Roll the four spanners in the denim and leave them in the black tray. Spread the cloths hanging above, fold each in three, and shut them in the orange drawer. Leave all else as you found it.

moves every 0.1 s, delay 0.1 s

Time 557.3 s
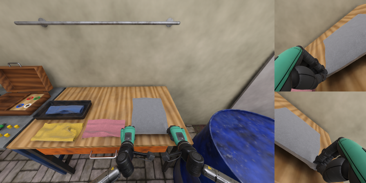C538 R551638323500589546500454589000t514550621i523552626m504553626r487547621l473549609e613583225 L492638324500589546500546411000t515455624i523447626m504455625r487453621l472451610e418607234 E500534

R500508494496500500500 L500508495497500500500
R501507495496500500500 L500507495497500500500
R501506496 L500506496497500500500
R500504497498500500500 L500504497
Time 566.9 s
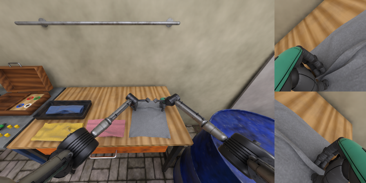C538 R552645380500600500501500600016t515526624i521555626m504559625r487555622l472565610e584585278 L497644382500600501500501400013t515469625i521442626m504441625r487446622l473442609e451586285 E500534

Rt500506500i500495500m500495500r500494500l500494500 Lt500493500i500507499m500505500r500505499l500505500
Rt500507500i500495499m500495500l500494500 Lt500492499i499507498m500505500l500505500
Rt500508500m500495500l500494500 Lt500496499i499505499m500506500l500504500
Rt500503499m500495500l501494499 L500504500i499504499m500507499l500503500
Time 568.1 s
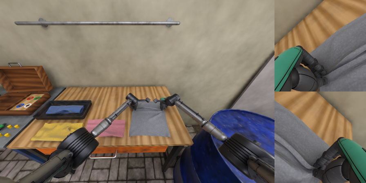C538 R552645379500600500501500600000t516535625i521548625m505549625r487547622l473549609e584585278 L497643382500600500500500400002t515464625i521447626m505446626r487453621l473451609e451586286 E500534

hold
hold
hold
hold
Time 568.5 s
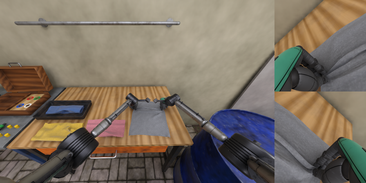C538 R552645379500600500501500600000t516536625i521549625m504549625r487547622l473549609e584585278 L497644382500600500500500400000t516462625i520447626m503448625r487453621l473451609e451586286 E500534

hold
R501500499 L499500500
R500496498500500499500 L499496499
R500491497501500499500 L499491497501500500500
R500487496502500500500 L499487495
R499485492503500500500 L499485492503500500500
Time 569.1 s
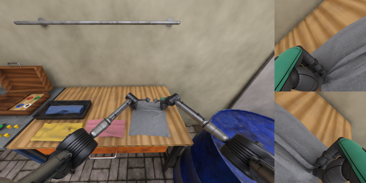C538 R552643378501600500501500600000t516536625i521549625m504549625r487547622l473549609e586585276 L497642381500600501500501400000t517461625i520447626m503448625r487453621l473451609e449587284 E500534

R499484490504500500500 L499484490504500500500
R499486487504500500500 L499486487505500500500
R499487485504500500500 L499486486505500500500
R499487484505499500500 L500487484504500501500
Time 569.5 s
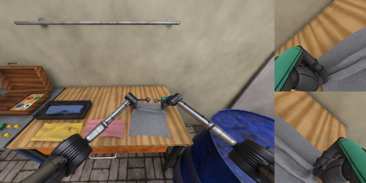C538 R552637375501600506501494600000t516536625i521549625m504549625r487547622l473549609e591585272 L496636377500600506500506400000t517461625i520447626m503448625r487453621l473451609e444591281 E500534

R499487483505499500500 L500487483504500500500
R499488483504500500500 L499488484504500500500
R498489483504500501500 L498489484504500500500
R498487484504500501500 L498488485504500500500e484503493
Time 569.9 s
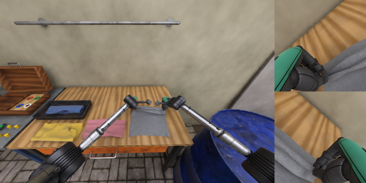C538 R551631368501599513500487599000t516536625i521549625m504549625r487547622l473549609e596586266 L496630371500599513500513401000t517461625i520447626m503448625r487453621l473451609e439595276 E500534

R498487484504500500500 L498487485504500500500e483501494
R499487483504500500500 L498487485504500500500
R498488483504500500500 L498489484504500500500
R499490483504500500500 L499490483504500500500
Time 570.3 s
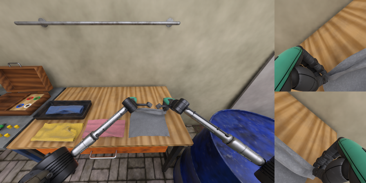C538 R551626361501598519500481598000t516536625i521549625m504549625r487547622l473549609e601586260 L495625365500598519500519402000t517461625i520447626m503448625r487453621l473451609e433597273 E500534

R499492483504500500500 L498492484504500500500
R498496483504500500500 L499496484504500500500
R498499483505500500500 L498500484505500501500
R498503483505500500500e509498485 L498503484505500501500
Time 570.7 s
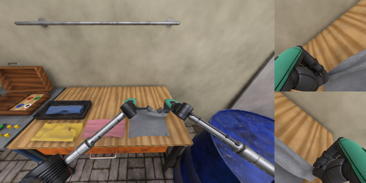C538 R550623355501597525501475597000t516536625i521549625m504549625r487547622l473549609e605585254 L494622358500597525500525403000t517461625i520447626m503448625r487453621l473451609e429599268 E500534

R499506483505500500500 L498505484505500500500
R498509483505499500500 L499508484506500500500
R498512483505499500500 L499511484506500500500
R498513484505500500500 L498513485505500500500
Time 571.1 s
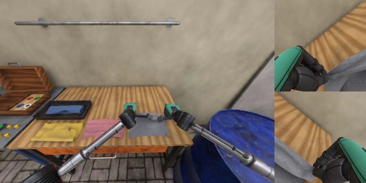C538 R549625348501595533500467595000t516536625i521549625m504549625r487547622l473549609e608585247 L493624352500594533500533406000t516461625i520447626m503448625r487453621l473451609e426602261 E500534

R499514486505500500500 L499513487504500500500
R499512489504500500500 L499512490503500500500
R500510492503500500500 L500509492503500500500
R500506495 L500505495
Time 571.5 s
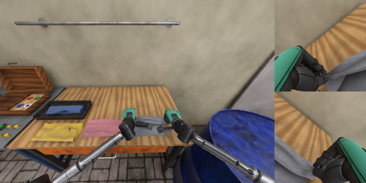C538 R549630342501592539500461592000t516536625i521549625m504549625r487547622l473549609e608587241 L493629347500592539500539408000t516461625i520447626m503448625r487453621l473451609e423604255 E500534

R500502498
hold
hold
L500500500
R500500500
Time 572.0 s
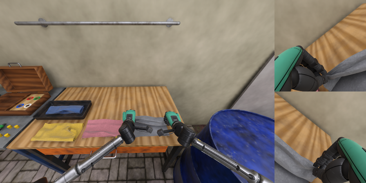C538 R548631341501591540500460591000t516536625i521549625m504549625r487547622l473549609e608587239 L493630345500592540500540408000t516461625i520447626m503448625r487453621l473451609e423604254 E500534

hold
R500501501
hold
R500500500
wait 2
R500501498501500500500 L499501498501500500500
R500503495502500500500 L499503496502500500500e495499498
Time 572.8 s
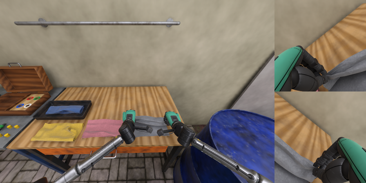C538 R549631341501591540500460591000t516536625i521549625m504549625r487547622l473549609e608587239 L493630345500592540500540408000t516461625i520447626m503448625r487453621l473451609e423604254 E500534

R500505493503500500500 L499505494503500500500
R500506491503500500500 L499506492504500500500
R499508490504500500500 L499508490504500500500
R499508489505500500500 L498508489504500500500
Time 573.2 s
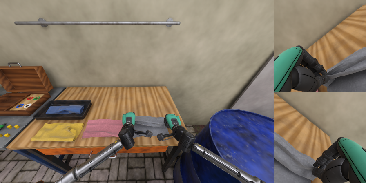C538 R549634338501590544500456590000t516536625i521549625m504549625r487547622l473549609e608588236 L492633343500590545500545410000t516461625i520447626m503448625r487453621l473451609e421604252 E500534

R499509488505500500500 L498508488505500500500
R500508488505500500500 L498508488505500500500
R500508488504500500500e500501489 L498508488504500500500
R499508488504500500500e500500490 L499507489504500500500
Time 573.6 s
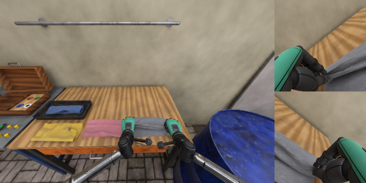C538 R548637334501586551500449586000t516536625i521549625m504549625r487547622l473549609e607589230 L492636338500586550500550414000t516461625i520447626m503448625r487453621l473451609e419605247 E500534

R499508488503500500500e499501490 L499508488504500500500
R499507488503500500500 L499507488504500500500
R500507489503500500500 L499507488503500500500
R499505490503500500500 L499505490503500500500
